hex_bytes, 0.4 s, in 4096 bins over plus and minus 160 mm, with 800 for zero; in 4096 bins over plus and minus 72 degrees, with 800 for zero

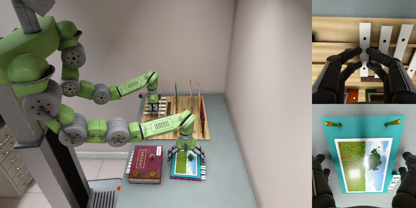R 92 885 761, 1 100 -1, 99 -1 -14, 126, tips 18 -89 137, 18 88 138, -18 88 138, -18 -88 138. L -72 869 1152, 0 100 0, 9 0 100, 7, tips 18 11 146, 18 -12 145, -18 -12 146, -18 14 146. Base. Camera 904, -4 57 82, 100 7 0

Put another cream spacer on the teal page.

7FA80072F8008008000008008008008008008008008008008008008007FC7FF7DD800800800FFF800800800800800800800800800800800800800800800
